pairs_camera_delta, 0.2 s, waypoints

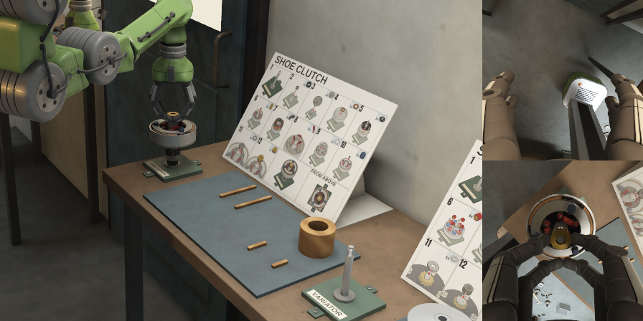R -160 -103 1623, -4 91 42, 100 3 2, 22, tips 19 -21 146, 18 17 145, -18 7 141, -18 -6 141. L -434 -267 1885, -6 90 43, 82 29 -50, 126, tips 18 74 147, 18 -74 147, -18 -74 147, -18 74 147. Base. Camera 762, 5 -90 -43

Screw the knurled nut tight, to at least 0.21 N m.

R: position x=+0 y=-1 z=-1 rotation rx=-0.1 ry=+0.9 rz=+0.3 grip=-15 thumb thumb_x=+0 thumb_y=+15 thumb_z=-5 index index_x=+0 index_y=-17 index_z=-6 middle middle_x=+0 middle_y=-5 middle_z=-1 ring ring_x=+0 ring_y=+5 ring_z=-1 | L: position x=+0 y=+0 z=+0 | base forward=+0 left=+0 turn_left=+0.0
